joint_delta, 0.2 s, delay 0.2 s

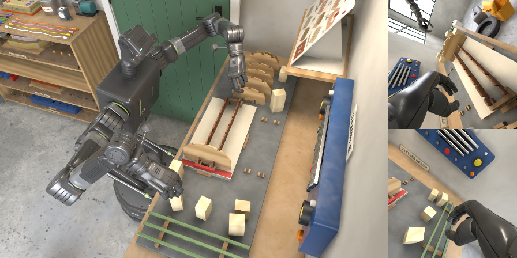R joints 146 78 -92 99 -88 93 -160, 455 -440 240, 3 0 -100, 100 0 3, 16, tips 15 32 124, 24 62 125, 7 62 125, -10 40 66, -21 39 60. L joints 120 52 -80 104 112 -66 -43, 515 137 180, 43 -2 -90, 0 100 -2, 18, tips 15 -31 124, 24 -63 126, 6 -63 125, -10 -40 66, -22 -39 60. Torso joints 159. Base. Camera 755 -819 1071, -30 58 -76, 92 37 -8

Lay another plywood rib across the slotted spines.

R499500499500500499500499t500500500i500500500m500499500r500501499l500500499 L475595515436553429344501t500500500i500500500m500500500r500500499l500500500 B500500500
